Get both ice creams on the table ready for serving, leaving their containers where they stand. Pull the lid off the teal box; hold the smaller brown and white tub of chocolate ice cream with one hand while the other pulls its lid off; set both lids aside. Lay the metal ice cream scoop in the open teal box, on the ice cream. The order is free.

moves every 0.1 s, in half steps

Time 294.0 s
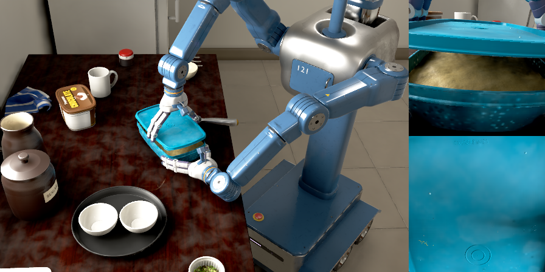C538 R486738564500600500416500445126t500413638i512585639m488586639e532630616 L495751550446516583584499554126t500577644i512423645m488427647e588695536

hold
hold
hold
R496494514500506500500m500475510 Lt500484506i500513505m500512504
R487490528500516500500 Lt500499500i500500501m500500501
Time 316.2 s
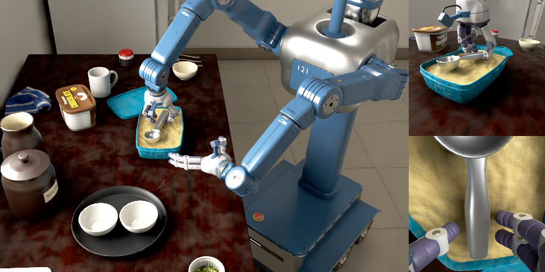C538 R474742585505595530402500519041t500471645i512528647m488529646e520638619 L504734536446516583584500555126t500592634i512410635m488410636e592677531

Rm500503500
hold
hold
R502492506
R502482506
R502466504
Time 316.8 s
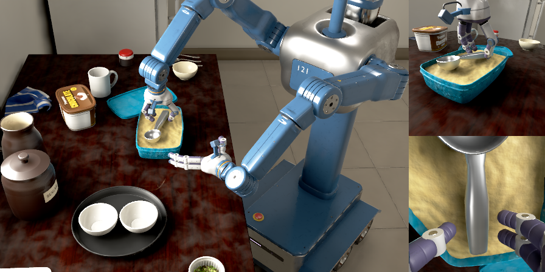C538 R474739585505595530402500519045t500469645i512530647m488530646e521637619 L504734536446516583584500555126t500592634i512410635m488410636e592677531

R502452504
R504452504
R504462504
R502478504
hold
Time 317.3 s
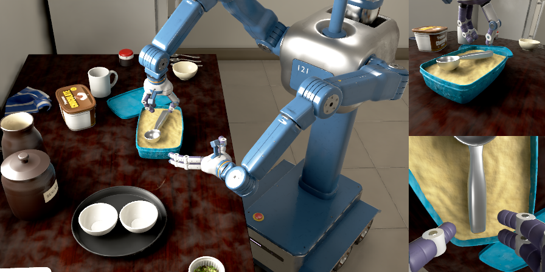C538 R474730585505595529402500519045t500469645i512530647m488530646e523633622 L504734536446516583584500555126t500592634i512410635m488410636e592677531

hold
R500496504498502500500t500498500i500502500m500501500 L508494506t500501499
R488494508496506500500t500486500i500514500m500513500 L512488496492500496500t500490508i500510508m500511508
R474492514492510502500t500475500i500525500m500525500 L518478484484500490500
R450488523486518504500t500465500i500534500m500535500 L531462465472500481500t500489508i500511508m500512508
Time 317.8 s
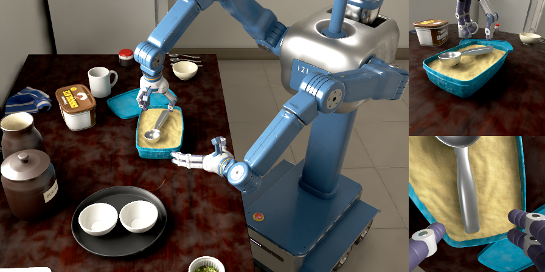C538 R470730586506597525403500524078t500452646i512547648m488547647e521634624 L507732533447525581583499555126t500584641i512417642m488418642e593673531

R427482531478526508500t500465498i500534498m500534498 L541450449460502473500t500496502i500504502m500504502
R409480538474534512500t500464489i500539487m500539487 L549436433449502467500t500487505i500511504m500511504
R397478542472538513500t500466482i500538481m500537482 L555432425441502463500t500497501i500505502m500504501
R389476544470540517500t500475483m500528484 L560426417435502459500t500487505i500512505m500511504
R393476544472540519500t500487490 L557430421439502459500t500503499i500498500m500497499
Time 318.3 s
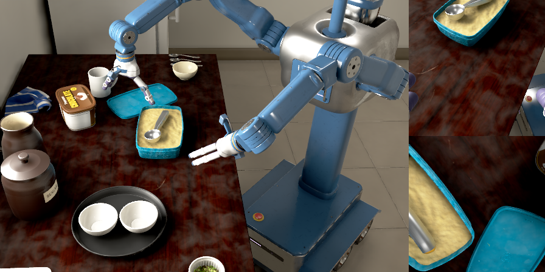C538 R443724594499600498416501554126t500404631i512599631m488599631e511640642 L520716512464575555584500554126t500572646i512429647m488429646e601650533

R391476544474540522500t500495495 L553436427443502463500m500496499
R393478544476540526500t500495495 L547448441451502469500
R395478540477540528500t500498497 L535464461464500477500
R397476540477540528500 L526476478476500484500
R407478536482536526500 L516488492
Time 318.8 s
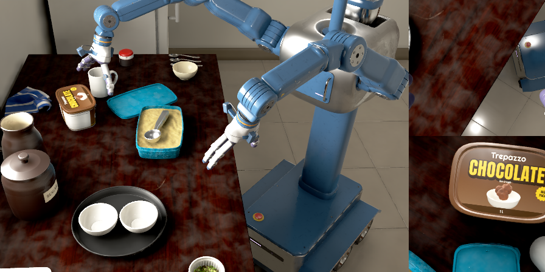C538 R413719604474595480440501580126t500399626i512602629m488602629e505649650 L529706497483595526584500554126t500578644i512424645m488424645e603644537

R423482531486532524500
R448486521490524518500
R472490513494514512500
R490494510498508508500
hold
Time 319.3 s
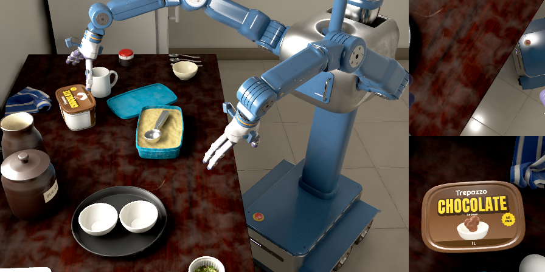C538 R401716607461590479453501588126t500399626i512602629m488602629e502653649 L529706497484595526584499554126t500578644i512424645m488424645e603645537

hold
L508500508
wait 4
R510498506
hold
hold
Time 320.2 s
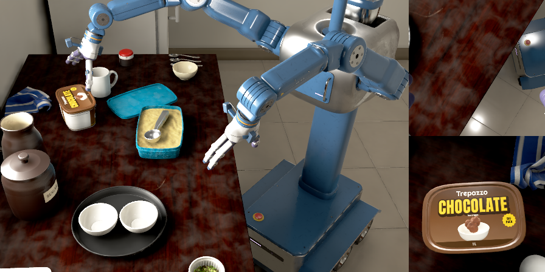C538 R401716607461590479453500588126t500399626i512602629m488602629e502653649 L529706497484595526584499554126t500578644i512424645m488424645e603644537

hold
R508510504
R504522502500500500500
R500540498
R498554496
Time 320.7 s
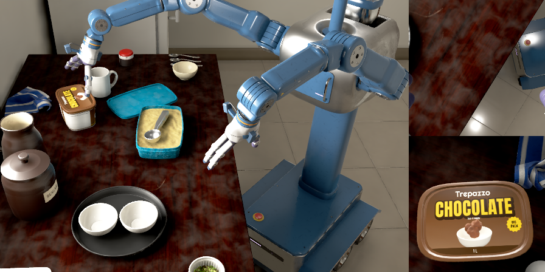C538 R399723605461590479453500588126t500399626i512602629m488602629e501656647 L529706497484595526584499554126t500578644i512424645m488424645e603644537

R498556496
R500550500500500502500
R502538502
R504530504
R506520504
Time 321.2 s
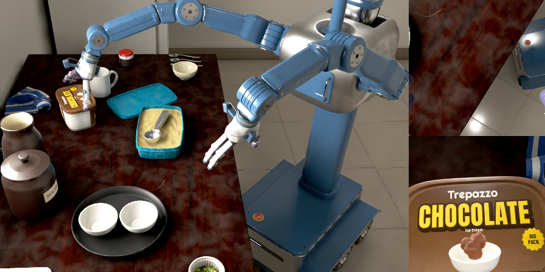C538 R397734603461590479452500588126t500399626i512602629m488602629e498664642 L529706497484595526584499554126t500578644i512424645m488424645e603644537

R508512506
hold
hold
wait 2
Rt500506505i500493504m500493504
Rt500512510i500487508m500487508
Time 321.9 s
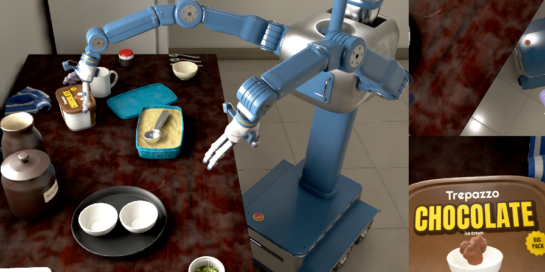C538 R396736603461589479452500588126t500399627i512600630m488601630e498665641 L529706497484595526584499554126t500578644i512424645m488424645e603644537

Rt500512510i500487508m500488507
Rt500498499i500488508m500501499
R512500510t500502501i500499500m500499501
Rt500510506i500495502m500493504
Rt500519511i500490505m500487508
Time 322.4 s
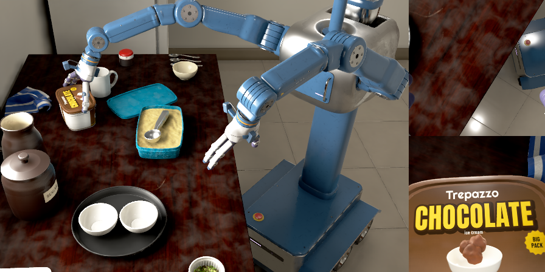C538 R396736603461589478452500588126t500403630i512591635m488595633e498665642 L529706497484595526584499554126t500578644i512424645m488424645e603644537

Rt500521512i500487507m500485508
Ri500486507
hold
Rt500520511
R512500510502500500500
R514500510502496500500
R516498512500494500500
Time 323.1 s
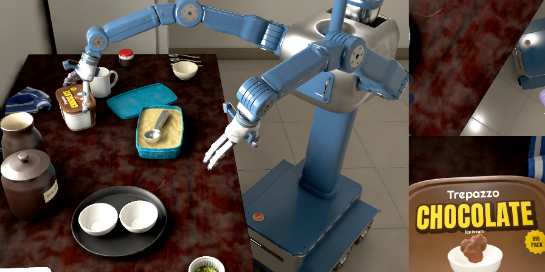C538 R397735603461589478451500587126t500404631i512590636m488593634e498665642 L529706497484595526584499554126t500578644i512424645m488424645e603644537

R518496512500490500500
R518496514502486500500 L506500508498500500500
R520496514500484500500
R520496514500484502500
R522496514500484502500 L508498508
